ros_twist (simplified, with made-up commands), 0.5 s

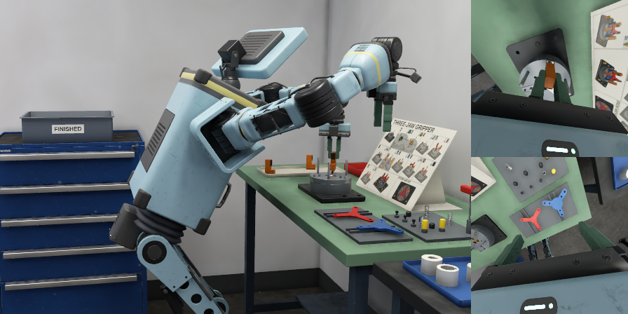R 462 -401 309, 1 0 -100, -27 -96 0, 110. L 538 104 137, -1 0 -100, 86 -51 0, 17. Base. Camera -326 -1887 487, 23 96 -17, 97 -24 1

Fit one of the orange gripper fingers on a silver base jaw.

right_twist: {linear: {x: 0.000, y: 0.000, z: 0.000}, angular: {x: 0.00, y: 0.00, z: 0.00}}
right_gripper: {position: 0.110}
left_twist: {linear: {x: 0.000, y: 0.000, z: -0.024}, angular: {x: 0.00, y: 0.00, z: 0.00}}
left_gripper: {position: 0.009}
cmd_vel: {linear: {x: 0.000, y: 0.000}, angular: {z: 0.000}}
